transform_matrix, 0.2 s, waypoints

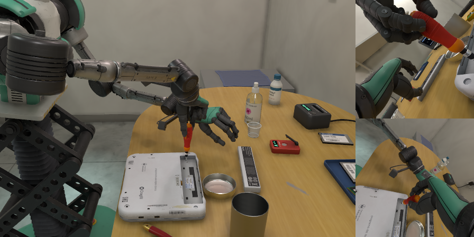R 488 -168 132, -1 -2 -100, 33 94 -2, 14, tips 17 32 124, 24 58 125, 7 62 125, -10 43 56, -22 42 51. L 618 -116 68, 67 -27 -69, -45 59 -67, 44, tips 15 -17 124, 23 -76 125, 6 -76 125, -10 -40 66, -22 -39 59. Camera 439 -1012 574, 2 90 -43, 100 -3 0
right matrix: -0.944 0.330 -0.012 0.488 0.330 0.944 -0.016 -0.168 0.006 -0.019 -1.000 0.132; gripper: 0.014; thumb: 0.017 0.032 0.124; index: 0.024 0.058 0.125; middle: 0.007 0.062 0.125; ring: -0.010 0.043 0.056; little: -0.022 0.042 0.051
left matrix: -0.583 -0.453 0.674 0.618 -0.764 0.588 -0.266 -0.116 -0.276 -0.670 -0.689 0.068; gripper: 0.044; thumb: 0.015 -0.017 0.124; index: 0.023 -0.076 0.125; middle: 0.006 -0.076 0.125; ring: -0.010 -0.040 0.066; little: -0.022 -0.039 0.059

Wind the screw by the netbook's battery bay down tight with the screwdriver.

right matrix: -0.877 -0.481 -0.009 0.488 -0.481 0.877 0.000 -0.168 0.008 0.004 -1.000 0.133; gripper: 0.000; thumb: 0.017 0.058 0.113; index: 0.022 0.050 0.122; middle: 0.006 0.046 0.116; ring: -0.010 0.043 0.055; little: -0.021 0.041 0.051
left matrix: -0.588 -0.451 0.671 0.617 -0.758 0.597 -0.263 -0.116 -0.282 -0.664 -0.693 0.070; little: -0.021 -0.039 0.060
